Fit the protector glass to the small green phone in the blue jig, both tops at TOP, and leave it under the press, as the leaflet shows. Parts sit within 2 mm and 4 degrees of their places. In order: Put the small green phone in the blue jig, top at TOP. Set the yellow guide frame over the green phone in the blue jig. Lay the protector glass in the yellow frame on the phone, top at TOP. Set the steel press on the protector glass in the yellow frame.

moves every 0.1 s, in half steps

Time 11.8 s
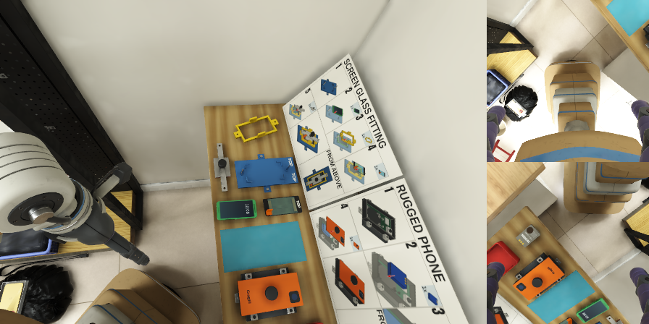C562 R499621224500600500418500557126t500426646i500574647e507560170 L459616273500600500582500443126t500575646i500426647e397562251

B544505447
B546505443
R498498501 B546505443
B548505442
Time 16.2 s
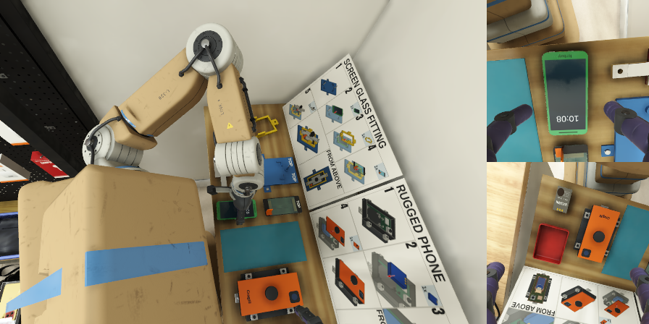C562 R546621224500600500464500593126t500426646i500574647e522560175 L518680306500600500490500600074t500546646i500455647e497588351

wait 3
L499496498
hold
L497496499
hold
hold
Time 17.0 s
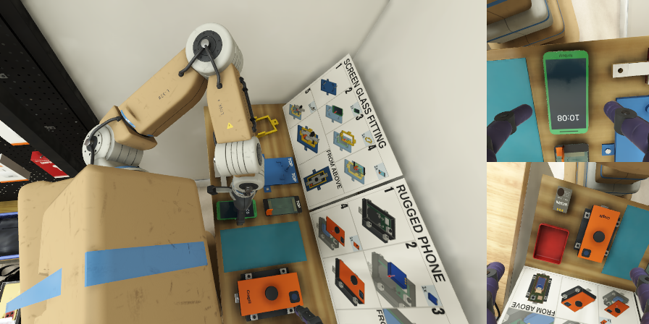C562 R546621224500600500464500593126t500426646i500574647e522560175 L518680306500600500490500600074t500546646i500455647e497587351

L500512500
L504528500
L503540501
L500542500499500498500
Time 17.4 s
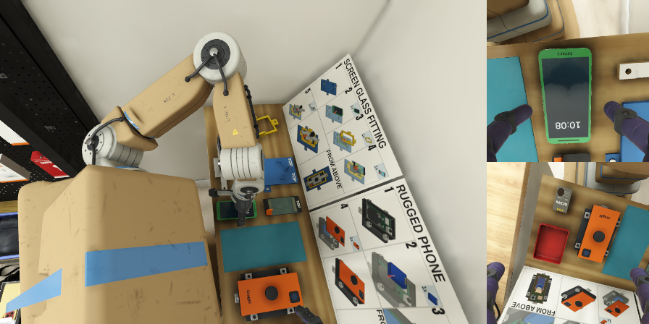C562 R546621224500600500464500593126t500426646i500574647e522560175 L519686306500600500490500600074t500546646i500455647e500591350

L497534499
L497524499
L497510499
hold
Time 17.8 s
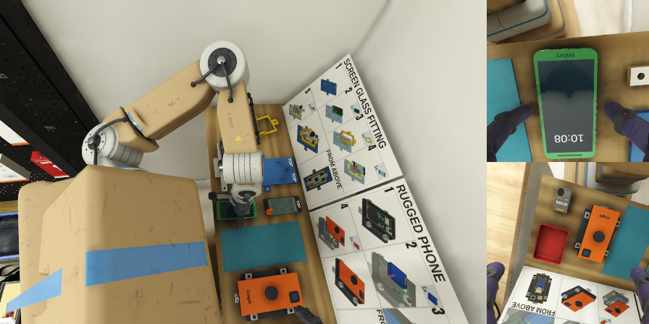C562 R546621224500600500464500593126t500426646i500574647e522560175 L519691306500600500490500600074t500546646i500455647e502595350

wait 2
Lt500494501i500505500
L498498501
Lt500495500
Lt500495500i500505500
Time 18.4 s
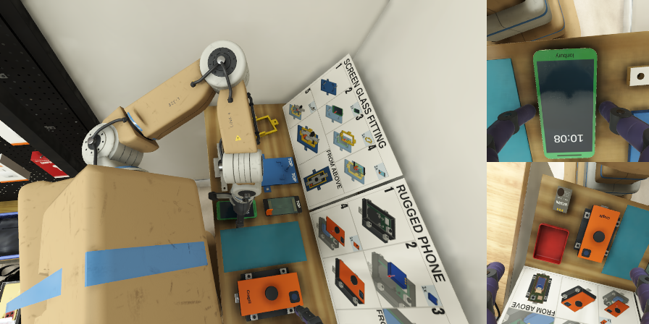C562 R546621224500600500464500593126t500426646i500574647e522560175 L519691306500600500490500600065t500540646i500459647e502595350

Lt500495500i500505500
Lt500495500i500505500
Lt500495500i500505500
Lt500499500i500501500
Lt500496499i500507499
Lt500491498i500514497
Lt500488497i500518496
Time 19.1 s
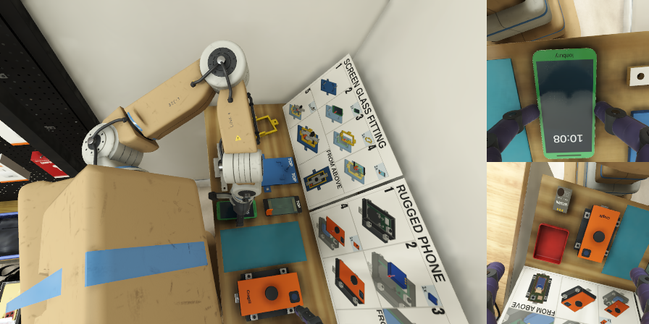C562 R546621224500600500464500593126t500426646i500574647e522560175 L519691306500600500490500600055t500535646i500464647e502595350

hold
L498488501t500488498i500518497
L498472501500502500500
L503458507
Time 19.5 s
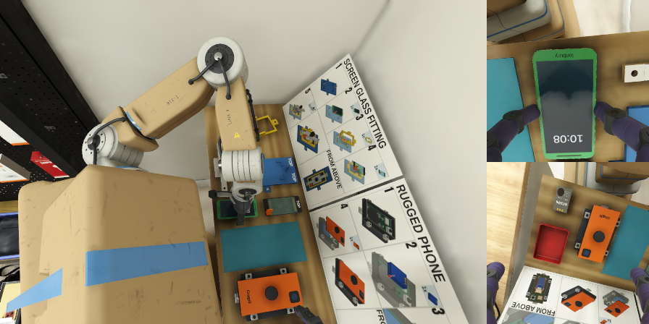C562 R546621224500600500464500593126t500426646i500574647e522560175 L519688306500600500491500600053t500534646i500464647e501594351

L513446521500500500500
L527452543500498500500
L543468567500498500500e472488527
L553486582500496500500e480500526
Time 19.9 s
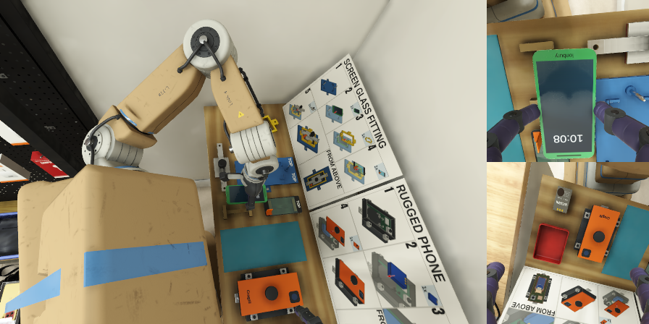C562 R546621224500600500464500593126t500426646i500574647e522560175 L527679317500600499490501599053t500534646i500464647e495589356

L560494588e488508522
L559498590502496499500e495512515
L555500585502496499500e503512507
L546512570e510516502
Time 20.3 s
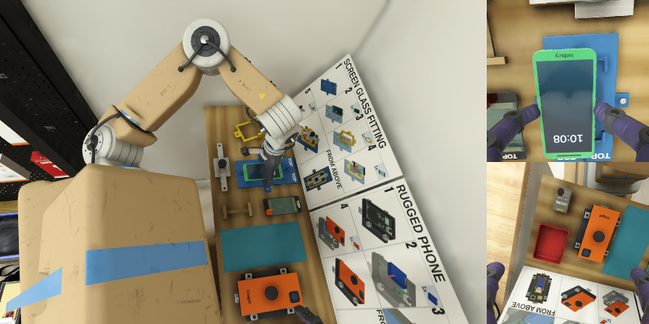C562 R546621225500600500464500593126t500426646i500574647e522559174 L540680336500600499487501599053t500534646i500464647e493591360

L528530540
L511538517
L502536504
L497526499
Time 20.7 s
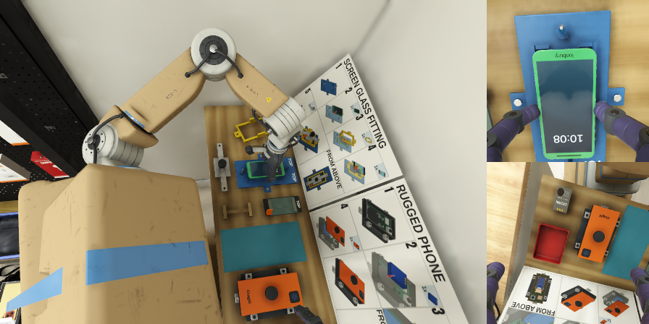C562 R546621225500600500464500593126t500426646i500574647e522559174 L543688340500600500487500599053t500534646i500464647e496596360

hold
hold
hold
hold
L500498500500498500500
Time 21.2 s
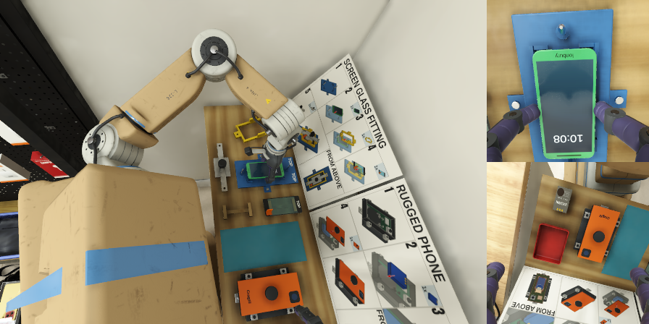C562 R546621225500600500464500593126t500426646i500574647e522559174 L542689340500600500487500599053t500534646i500464647e496597361

L500500500
L499504498
L499506498
L497506499
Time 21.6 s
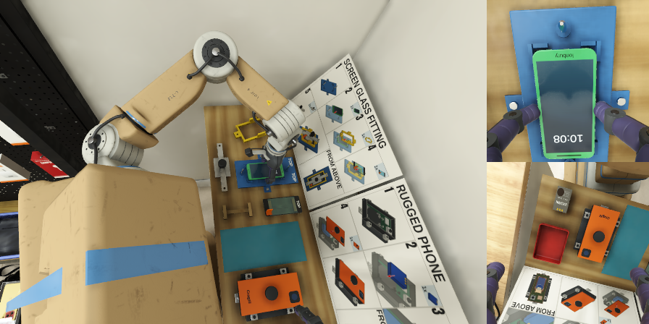C562 R546621225500600500464500593126t500426646i500574647e522559175 L543691340500600500486500599053t500534646i500464647e497598361

L497504499
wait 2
L497500499t500494499i500509499
L497500499502498499500t500499500i500501500
Lt500502500i500498500
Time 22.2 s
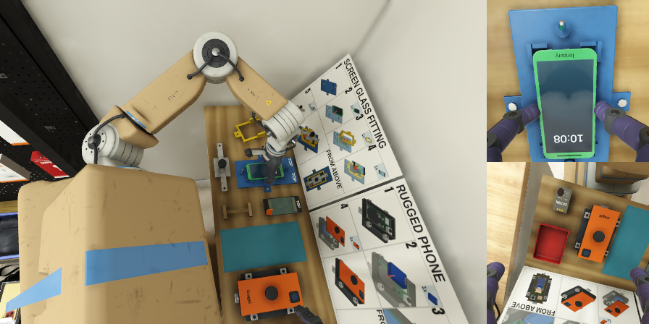C562 R546621225500600500464500593126t500426646i500574647e522559175 L543691340500600500486500599054t500535646i500464646e497599361

Lt500504500i500495500
Lt500508499i500491500
Lt500508499i500490500
Lt500505500i500491500
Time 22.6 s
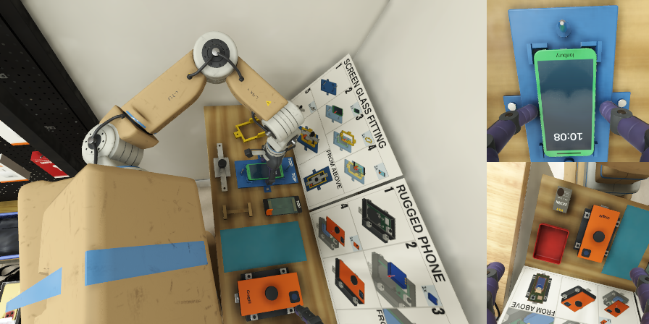C562 R546621225500600500464500593126t500426646i500574647e522559175 L543691340500600500485500599067t500543646i500459646e497599361

Li500492500
L497490499t500499501i500494501
L497472499t500499500
L498452501i500502500
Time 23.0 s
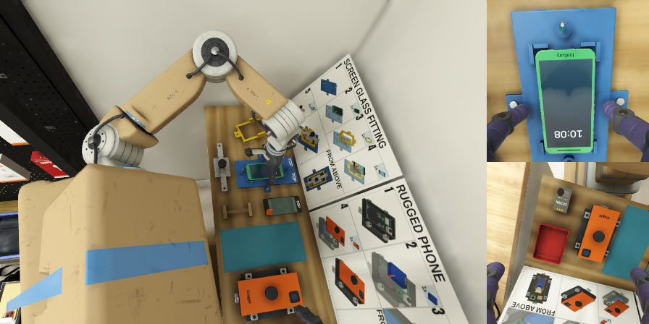C562 R546621225500600500464500593126t500426646i500574647e522559175 L543689340500600500485500599076t500544646i500452647e496597361

L497440508i500505500
L494446533500494500500t500511500i500494500
L489464567500486500500
L485482599500482500500e468496528
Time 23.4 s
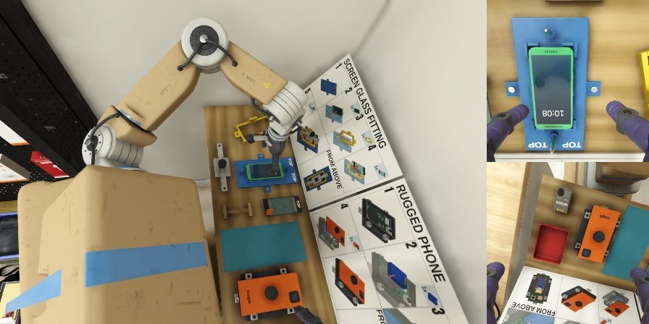C562 R546621224500600500464500593126t500426646i500574647e522559174 L542678348501600500480500598085t500551646i500449647e491592363

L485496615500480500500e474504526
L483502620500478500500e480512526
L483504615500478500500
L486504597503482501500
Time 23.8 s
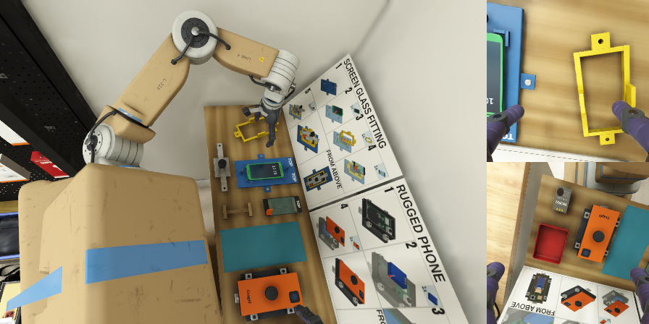C562 R546621225500600500464500593126t500426646i500574647e522560175 L539678371500600499467501594092t500554646i500446647e485594369

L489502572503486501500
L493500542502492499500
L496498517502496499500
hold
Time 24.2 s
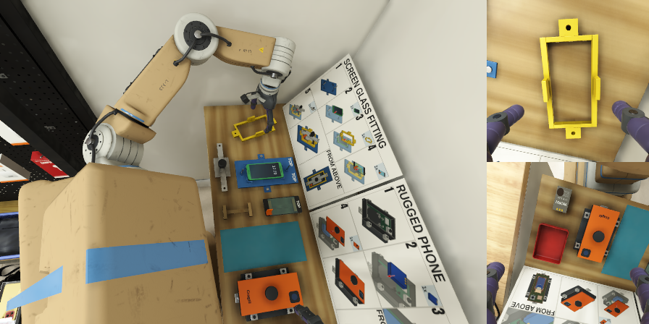C562 R546621225500600500464500593126t500426646i500574647e522560175 L537679385500600499458501591092t500554646i500446647e485596371

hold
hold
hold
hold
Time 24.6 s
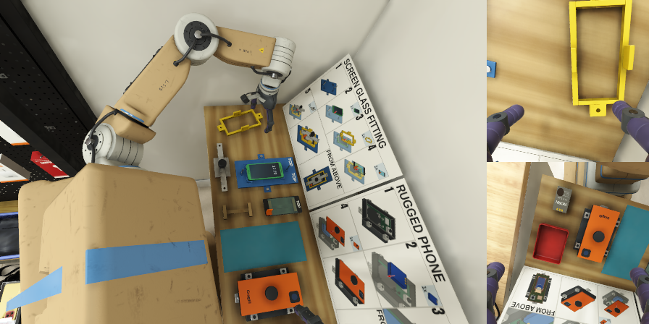C562 R546621225500600500464500593126t500426646i500574647e522560175 L537679385500600500458500591092t500554646i500446647e485596371

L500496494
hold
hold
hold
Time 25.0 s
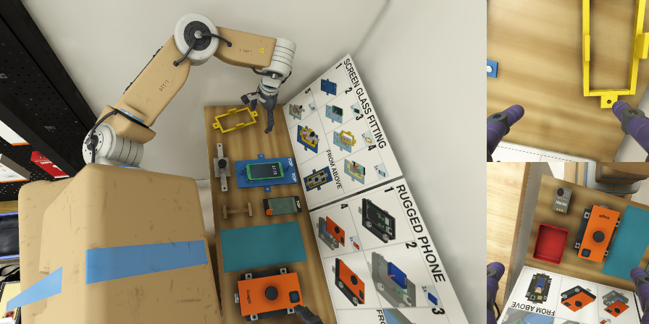C562 R546621225500600500464500593126t500426646i500574647e522560175 L537679385500600500458500591092t500554646i500446647e485596370

L488498496t500486500i500511500
L477498497
L462496498i500511500
L452496498i500512500
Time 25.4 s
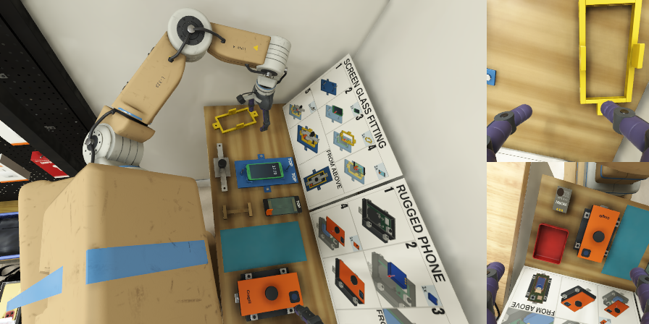C562 R546621225500600500464500593126t500426646i500574647e522560175 L533679384500600500458500591069t500541646i500456647e480596373

L447498498i500512500
L449498497t500498500i500512500
L460496497t500489500i500512500
L474496496t500488500i500512500
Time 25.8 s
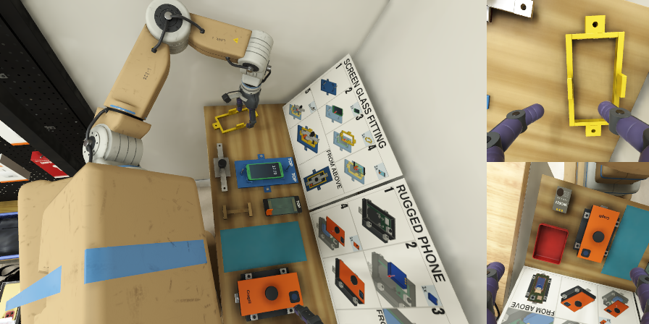C562 R546621225500600500464500593126t500426646i500574647e522560175 L523679384501600500458501591052t500538646i500469647e470596379

L486498497t500488500i500511500
Lt500488500i500506500
Lt500498500i500503499
L498496496t500495498i500509497
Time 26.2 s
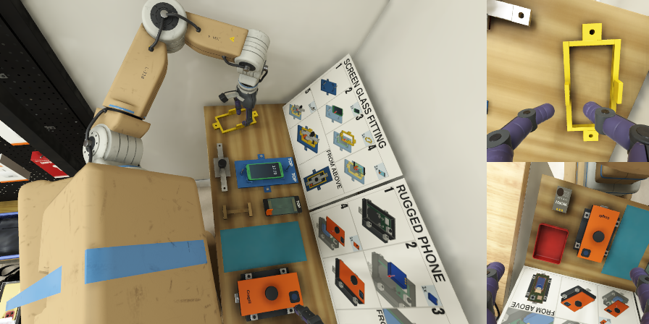C562 R546621225500600500464500593126t500426646i500574647e522560175 L521680384500600500458501591028t500523646i500479647e469596379

L498498496t500498499i500503499
L498510496t500493499i500508498e509500496
L497524497t500491498i500510497
L499536498t500501501i500499501
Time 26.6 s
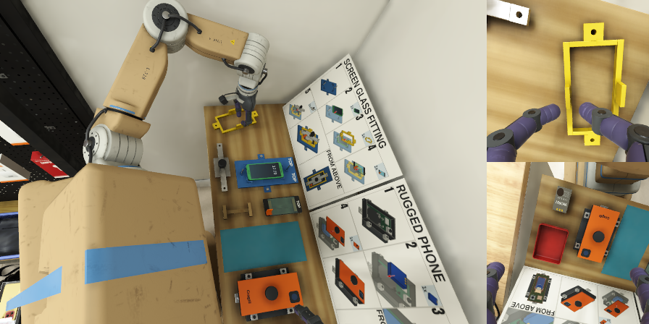C562 R546621225500600500464500593126t500426646i500574647e522560175 L521683384500600500458500591015t500518645i500487644e469596379

L499540498500500500500t500503501i500493502
L497534499t500504502i500491503e510528509
L498522496e508526508
L498508496
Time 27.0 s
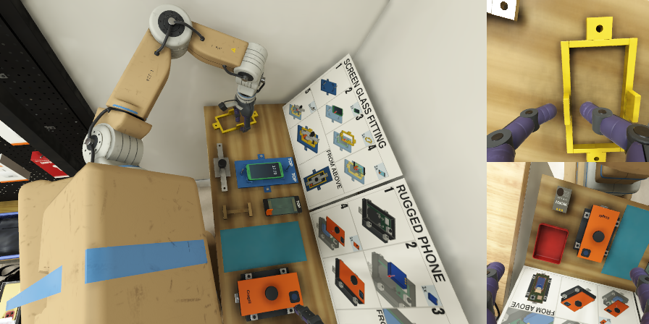C562 R546621225500600500464500593126t500426646i500574647e522560175 L521690384500600500459500591023t500521646i500481646e470602381

hold
hold
hold
Lt500495500i500505500
hold
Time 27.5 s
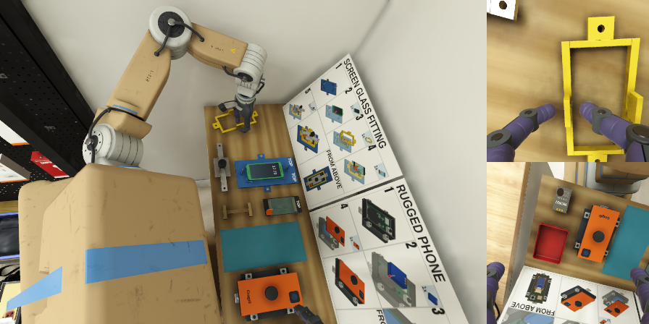C562 R546621225500600500464500593126t500426646i500574647e522560175 L521691384500600500458500591022t500520646i500481647e470602381

Lt500495500i500505500
Lt500495500i500505500
Lt500495500i500505500
Lt500495500i500505500
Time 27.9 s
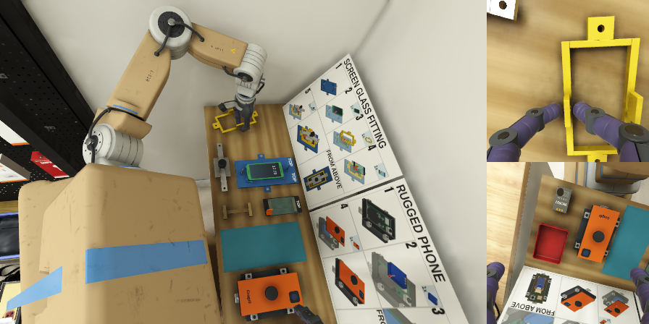C562 R546621225500600500464500593126t500426646i500574647e522560175 L521691384500600500458500591009t500513646i500487647e470602381

Lt500495500i500506500
Lt500495500i500505500
Lt500499499i500502499
Lt500492496i500513494
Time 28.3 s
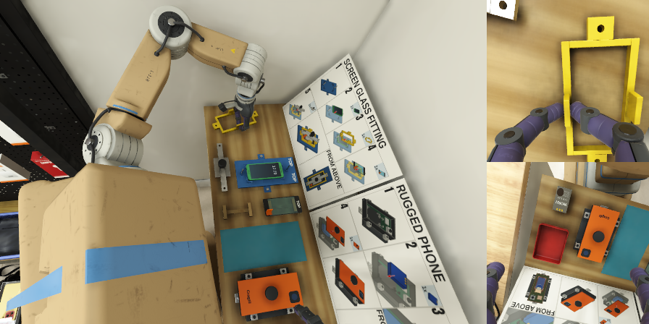C562 R546621225500600500464500593126t500426646i500574647e522560175 L521691384500600500458500591003t500509647i500490648e470602381

Lt500484491i500524486
Lt500479488i500530481
hold
Lt500480489i500529483
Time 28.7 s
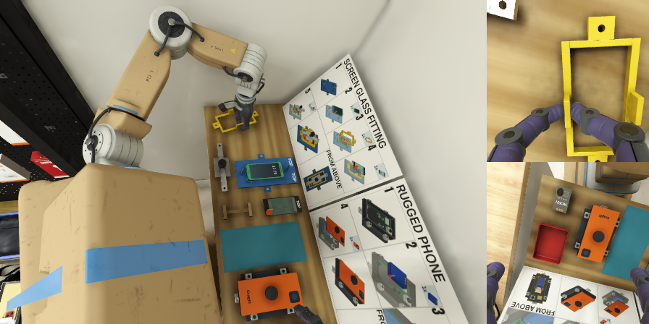C562 R546621225500600500464500593126t500426646i500574647e522560175 L521691384500600500458500591000t500508645i500492646e470602381

L499494498
L499478498
L500458496
L505442485500502500500
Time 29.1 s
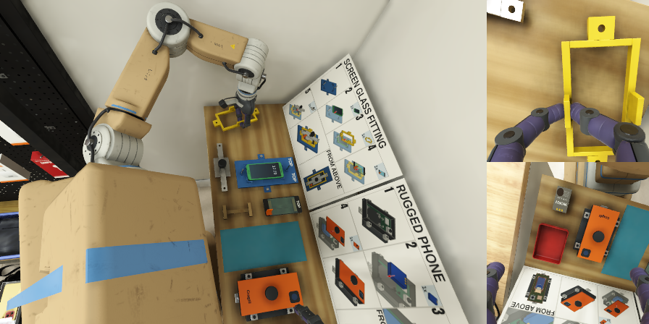C562 R546621225500600500464500593126t500426646i500574647e522560175 L521685384500600500459500591000t500508645i500492646e470600381

L509438470501506502500
L522452439501510502500
L537474411500514500500
L543490395500516500500
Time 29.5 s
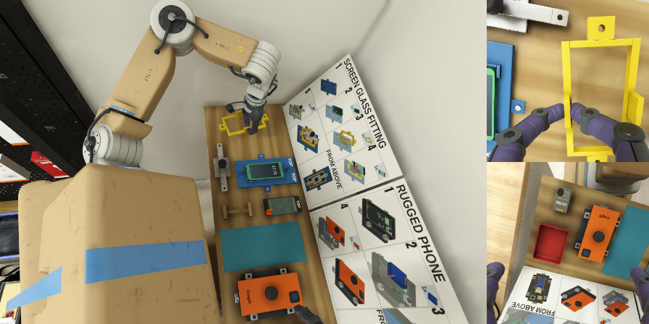C562 R546621225500600500464500593126t500426646i500574647e522560175 L528677369500600500467500594000t500508645i500492646e474595376

L545496390500516500500e560486458
L545498388500516500500e564486450
L545498390497518499500e564492445
L542498394497518499500
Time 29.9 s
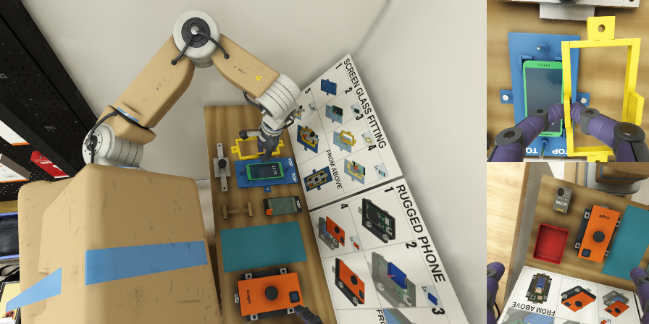C562 R546621225500600500464500593126t500426646i500574647e522559175 L538677345499600500479500598000t500508645i500492646e488592365

L539498401499516498500
L529504425500510500500
L517508456498506501500
L505504481497504499500
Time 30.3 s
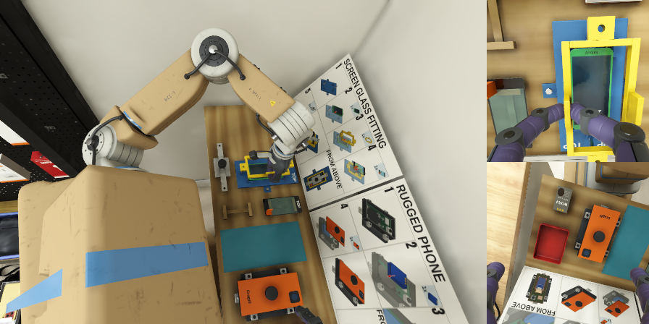C562 R546621224500600500464500593126t500426646i500574647e522559175 L544678331499600500487500599000t500508645i500492646e497592355

L500500496
hold
hold
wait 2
L496496502
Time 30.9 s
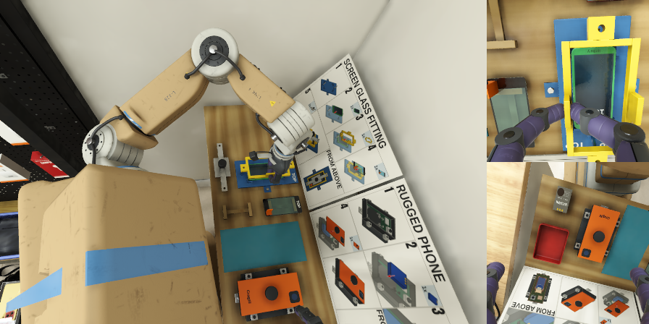C562 R546621224500600500464500593126t500426646i500574647e522559175 L544679331500600500487500599000t500508645i500492646e498593355

L494496502
L496498502
L498498501
hold
hold
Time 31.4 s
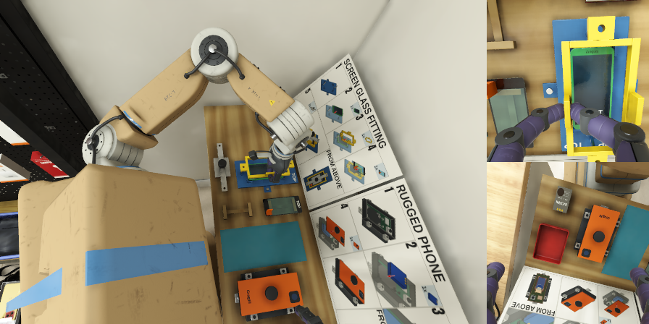C562 R546621225500600500464500593126t500426646i500574647e522559175 L544679332500600500487500599000t500508645i500492646e497593356

L497500499502500499500
L497502499
L497504499502500499500
L497508499
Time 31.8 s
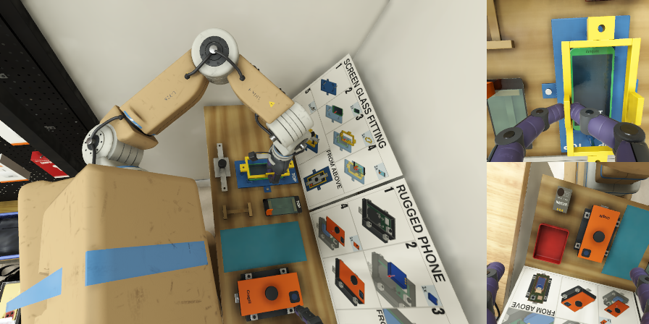C562 R546621225500600500464500593126t500426646i500574647e522559175 L544680332500600501487499599000t500508645i500492646e498593356

L497512499
L498514501
L498516501
L499518503
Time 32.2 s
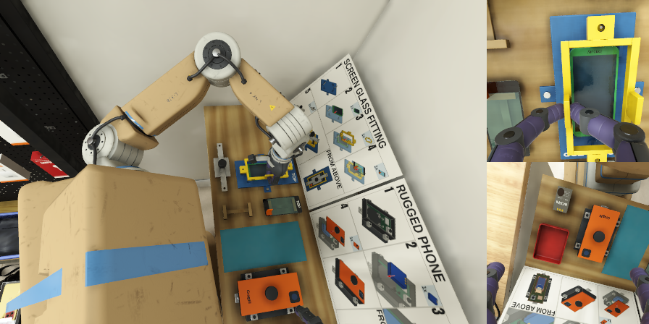C562 R546621224500600500464500593126t500426646i500574647e522559175 L544684332500600501487499599000t500508645i500492646e499595356

L498520501
L498518501
L498514501
L498510501
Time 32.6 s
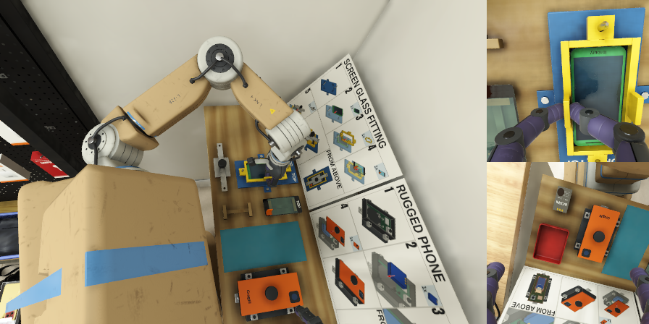C562 R546621224500600500464500593126t500426646i500574647e522559175 L544688332500600501487499599000t500508645i500492646e500598356

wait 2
Lt500485493i500523488
Lt500495498i500508497
Lt500501500i500499500
Lt500503500i500497500
L498500501t500505500i500496500
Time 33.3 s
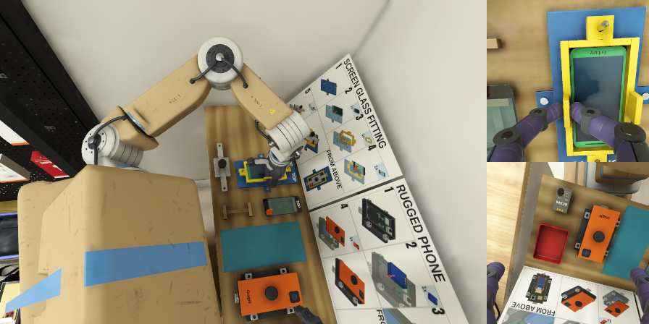C562 R546621224500600500464500593126t500426646i500574647e522559175 L544688332500600501487499599004t500510645i500489646e500598357

Lt500509500i500493500
Lt500507500i500493500
Li500496500
L497494499
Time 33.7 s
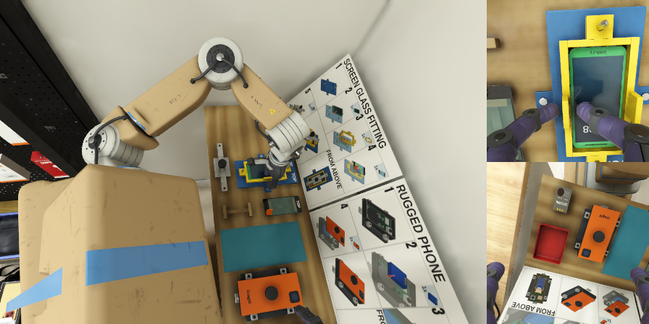C562 R546621225500600500464500593126t500426646i500574647e522559175 L544688332500600501487499599019t500518645i500482646e500598357

L497480499
L497464499
L497452499t500500501
L498448490t500501501e491468484
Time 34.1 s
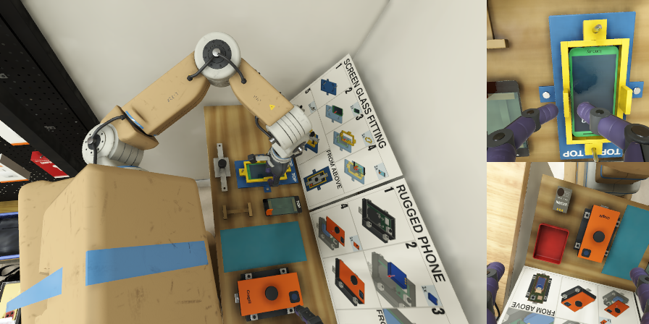C562 R546621225500600500464500593126t500426646i500574647e522559175 L544682332500600501487499599019t500518646i500482646e498595356

L498464458e507476469
L498482423e523490456
L499498405498500501500e532502448
L500508400
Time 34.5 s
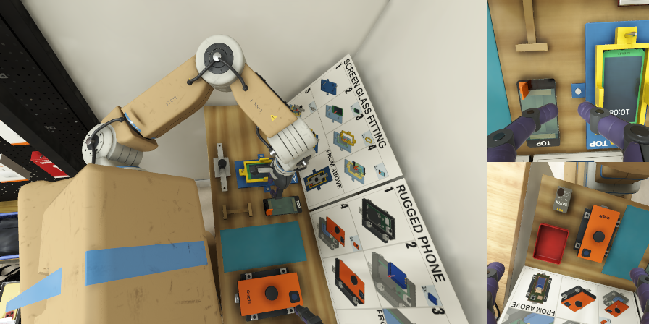C562 R546621225500600500464500593126t500426646i500574647e522560175 L544677320500600501487499599020t500519646i500482646e502591348

L498510423
L498506449
L497502477
L497500493
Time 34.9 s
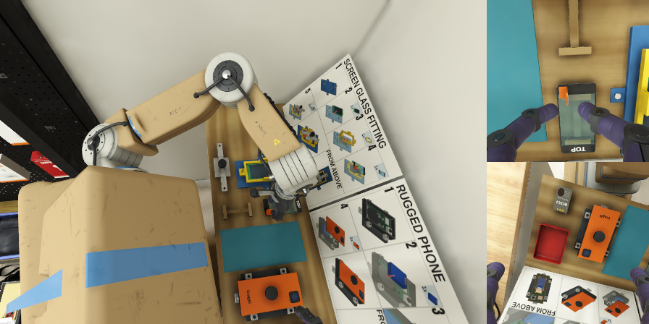C562 R546621224500600500464500593126t500426646i500574647e522560175 L544679305500600500487500599020t500519646i500482646e506593340

hold
hold
L499508503
L499520503500498500500
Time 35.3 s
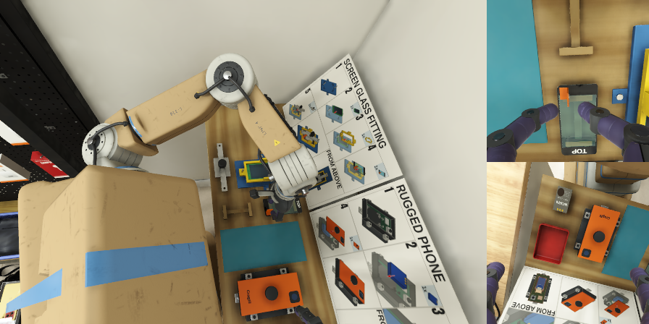C562 R546621224500600500464500593126t500426646i500574647e522560175 L544681305500600500486500599020t500519646i500482646e506594340

L498530501
L497536499
L497530499
L498518501
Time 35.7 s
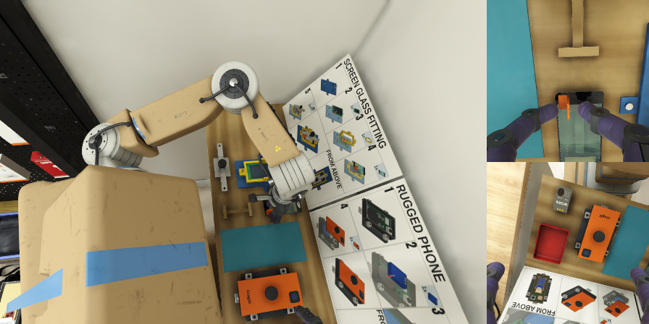C562 R546621224500600500464500593126t500426646i500574647e522560175 L545688305500600500486500599020t500519646i500482646e508598341

L496506502
hold
hold
L498498501t500494500i500505500
hold
